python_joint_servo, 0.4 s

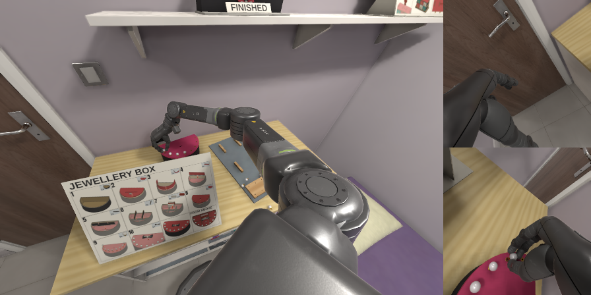R joints 76 39 -80 56 -70 56 126, 615 -252 105, 1 1 -100, 52 85 1, 6, tips 14 35 124, 24 56 125, 6 55 126, -10 41 60, -22 40 55. L joints 86 40 -57 45 82 -74 -27, 658 377 281, -1 0 -100, -89 45 1, 96, tips 15 13 123, 23 -104 125, 6 -106 126, -10 -40 66, -21 -39 59. Torso joints 312. Base. Head -47 43. Camera 63 -60 627, 47 -54 -70, -73 -68 2
right.servo_j([1.320, 0.684, -1.403, 0.969, -1.225, 0.985, 2.204])
right.gripper.move(0.006)
right.move_thumb(0.014, 0.035, 0.124)
right.move_index(0.024, 0.056, 0.125)
right.move_middle(0.006, 0.055, 0.126)
right.move_ring(-0.010, 0.041, 0.060)
right.move_little(-0.022, 0.040, 0.055)
left.servo_j([1.501, 0.697, -0.998, 0.789, 1.427, -1.297, -0.463])
left.gripper.move(0.096)
left.move_thumb(0.015, 0.013, 0.123)
left.move_index(0.023, -0.104, 0.125)
left.move_middle(0.006, -0.106, 0.126)
left.move_ring(-0.010, -0.040, 0.066)
left.move_little(-0.021, -0.039, 0.059)
torso.move(0.312)
base.move(0.000, 0.000, 0.000)
head.move(-0.826, 0.755)

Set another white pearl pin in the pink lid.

right.servo_j([1.318, 0.690, -1.403, 0.976, -1.225, 0.983, 2.206])
right.gripper.move(0.000)
right.move_thumb(0.014, 0.041, 0.123)
right.move_index(0.023, 0.053, 0.124)
right.move_middle(0.006, 0.053, 0.125)
right.move_little(-0.021, 0.040, 0.055)
left.move_index(0.023, -0.105, 0.125)
